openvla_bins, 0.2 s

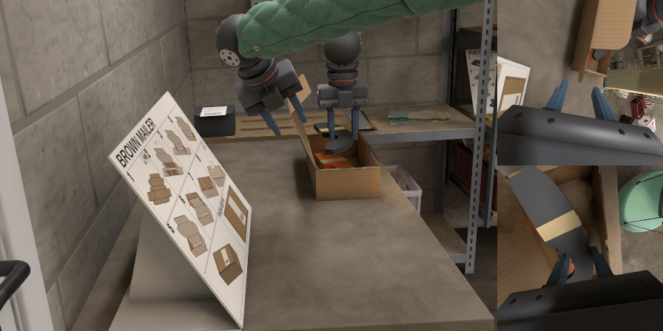R 222 -71 1284, 7 94 32, 100 -6 -5, 41. L 78 -84 1058, 44 61 66, 88 -43 -19, 45. Base. Camera 463, -6 -94 -32

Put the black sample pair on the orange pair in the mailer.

129 154 131 128 128 128 72 128 128 128 128 128 128 105 128 128 128
